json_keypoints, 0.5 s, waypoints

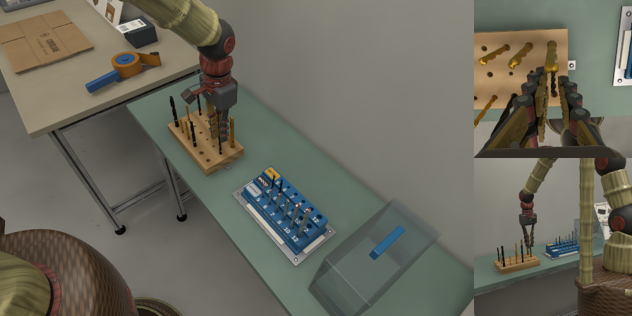R 548 278 976, -1 -1 -100, 23 -97 0, 13. Camera 360 -275 1576, 25 59 -77, 92 -40 -1
{"arm": {"points": [548.8, 279.0, 1095.9, 544.2, 294.5, 975.8, 551.8, 262.3, 975.9]}}

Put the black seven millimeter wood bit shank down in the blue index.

{"arm": {"points": [548.8, 279.1, 1095.9, 545.7, 288.2, 975.9, 550.3, 268.8, 976.0]}}
